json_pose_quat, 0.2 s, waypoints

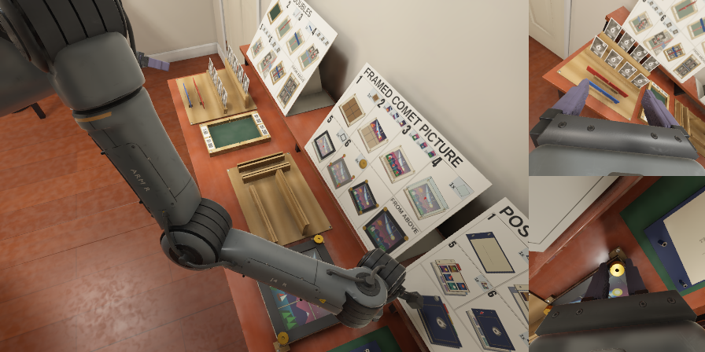R 249 -643 37, 0 -1 -100, -77 -63 1, 31. L 394 326 172, 80 -26 -53, -8 -94 34, 94. Base. Camera -54 -654 807, 44 45 -78, 71 -70 -1
{"right": {"position": [0.249, -0.643, 0.037], "rotation": [0.004, 0.903, -0.429, 0.001], "gripper": 0.031}, "left": {"position": [0.394, 0.326, 0.172], "rotation": [0.173, 0.875, 0.043, 0.451], "gripper": 0.094}, "base": [0.000, 0.000, 0.000]}

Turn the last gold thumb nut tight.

{"right": {"position": [0.250, -0.643, 0.037], "rotation": [-0.001, 0.953, -0.303, 0.003], "gripper": 0.017}, "left": {"position": [0.394, 0.327, 0.172]}}
